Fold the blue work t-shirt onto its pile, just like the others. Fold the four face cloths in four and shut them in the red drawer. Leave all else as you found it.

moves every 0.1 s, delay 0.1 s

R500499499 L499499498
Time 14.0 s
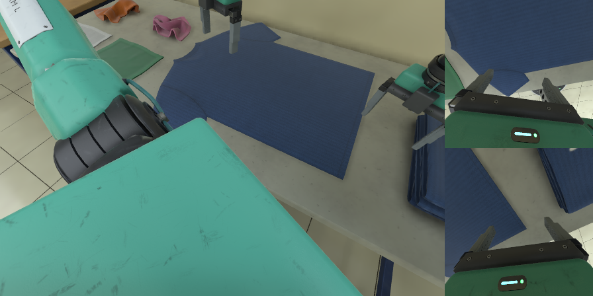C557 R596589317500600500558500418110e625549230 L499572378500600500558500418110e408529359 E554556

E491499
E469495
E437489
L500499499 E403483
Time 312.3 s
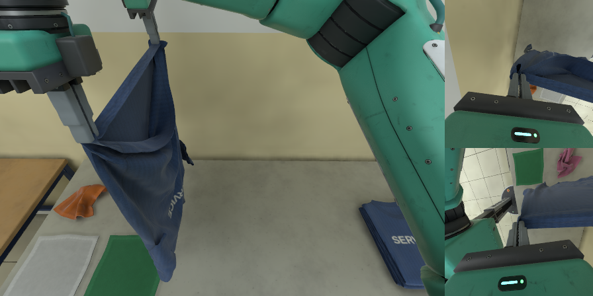C546 R454548297500598483501517598002e543517318 L455548394500597524499524403004e397521314 E500546

hold
hold
hold
hold
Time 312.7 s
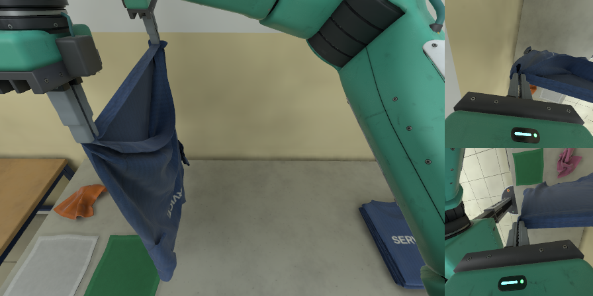C546 R454548297500598483501517598002e543517318 L455548394500597524499524403004e397521314 E500546

hold
hold
hold
hold
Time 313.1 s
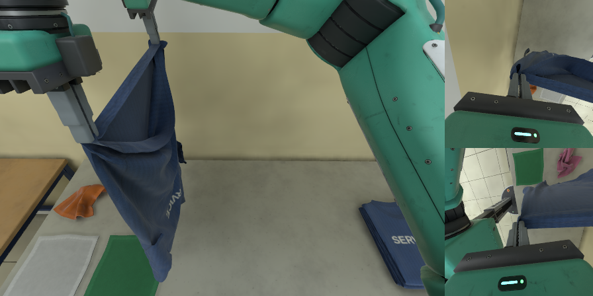C546 R454548297500598483501517598002e543517318 L455548394500597524499524403004e397521314 E500546

hold
hold
hold
hold
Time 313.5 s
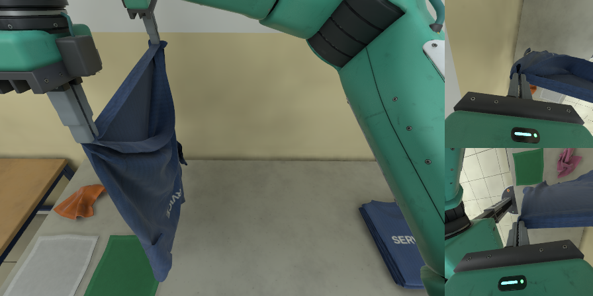C546 R454548297500598483501517598002e543517318 L455548394500597524499524403004e397521314 E500546

hold
hold
hold
hold
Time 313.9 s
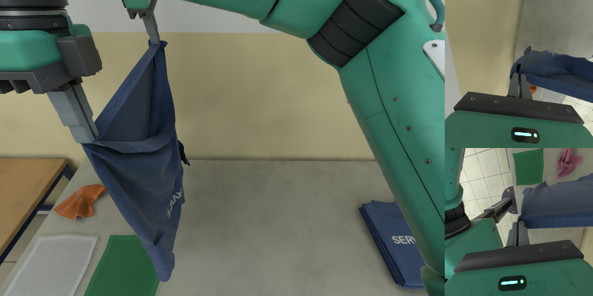C546 R454548297500598483501517598002e543517318 L455548394500597524499524403004e397521314 E500546

hold
hold
hold
hold
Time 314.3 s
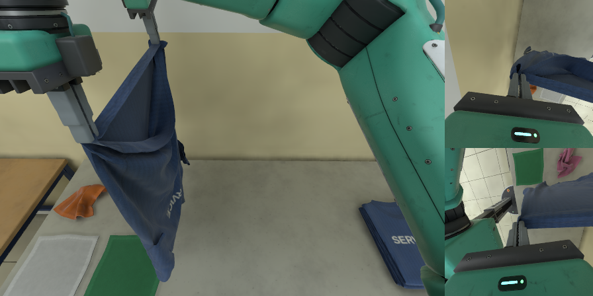C546 R454548297500598483501517598002e543517318 L455548394500597524499524403004e397521314 E500546

hold
hold
hold
hold
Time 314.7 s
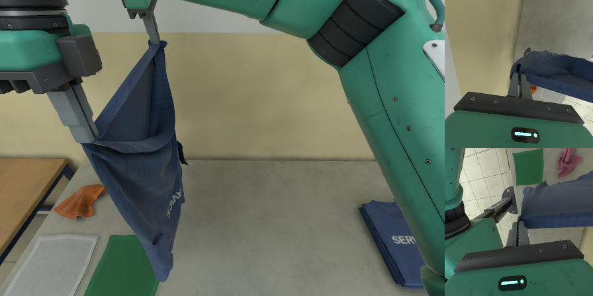C546 R454548297500598483501517598002e543517318 L455548394500597524499524403004e397521314 E500546

hold
R507500498 L507499499
R512500499 L512500498
R516501499 L515502498
R517502499 L516503499
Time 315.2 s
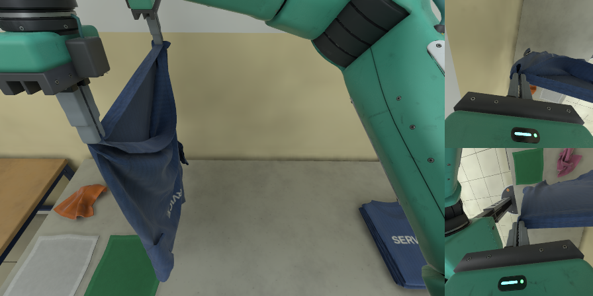C546 R457549298500598483501517598002e547518319 L458549394500597524499524403004e399521315 E500546

R517503498 L516503499
R516504498 L516504499
R517507498 L517507498
R519510498 L519511498
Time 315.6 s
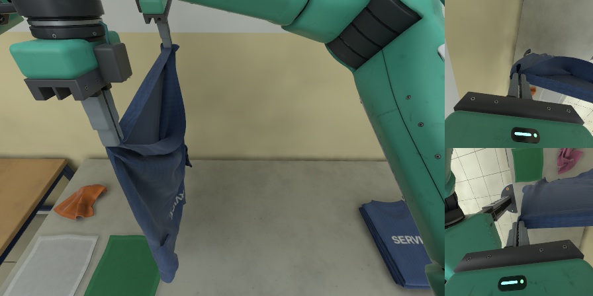C546 R464551298500598483501517598002e553520321 L464551394500597524499524403004e402522317 E500546

R521515498e521510506 L521515498
R523519498e523511506 L523519499
R524522498 L524522499
R524523498 L524523498e513508508
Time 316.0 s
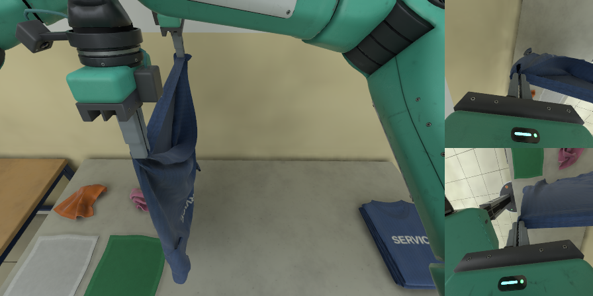C546 R471558298500598483501517598002e559522323 L472558394500597524499524403004e405524319 E500546

R523524498 L523524498e514508508
R522523498 L522522498e515509508
R522522498 L523521498e516510508
R522521497 L522521498
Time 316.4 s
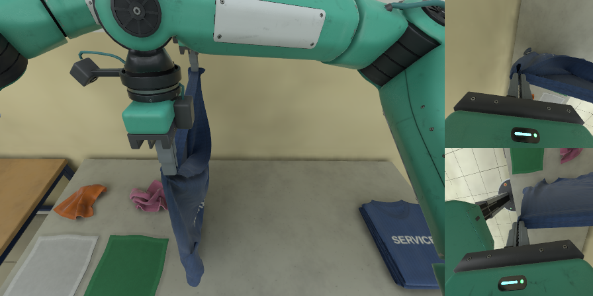C546 R481569298500598483501517598002e571530325 L482569394500597524499524403004e411528322 E500546

R523520497 L522521499
R523521498 L522520499
R522521498 L523520499
R522521498 L523521498
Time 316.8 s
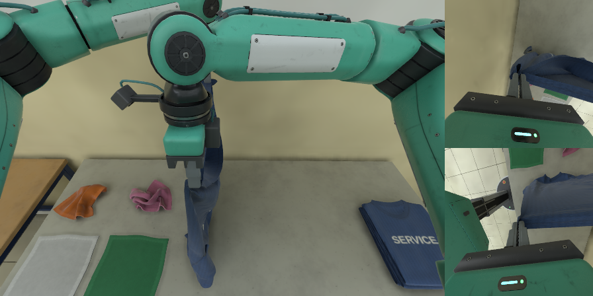C546 R490578297500598483501517598002e580536325 L491578394500597524499524403004e417532325 E500546

R522520498 L522521498
R522521498 L521520498
R521520498 L521519499e519509505
R521520498 L521520499
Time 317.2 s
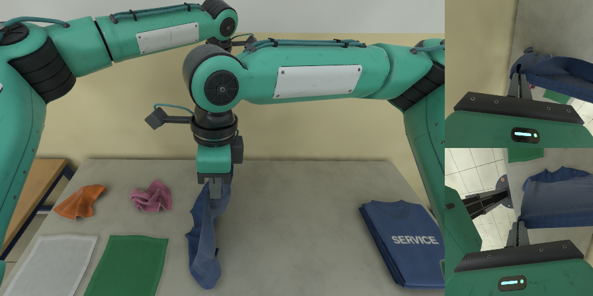C546 R498586297500598483501517598002e587541325 L499586394500597524499524403004e422535327 E500546

R520519498e523513495 L520519499
R520519498e523512494 L520519498
R520518498 L519518498
R519519497 L519518499
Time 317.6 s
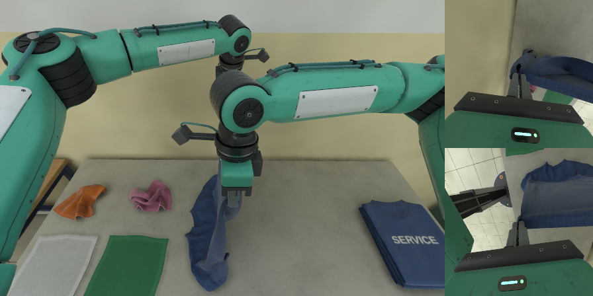C546 R507595297500598483501517598002e596546323 L507595394500597524499524403004e429539329 E500546

R518519498 L519518499
R518518498 L519519498
R519518498 L517517499
R518518498 L518517498
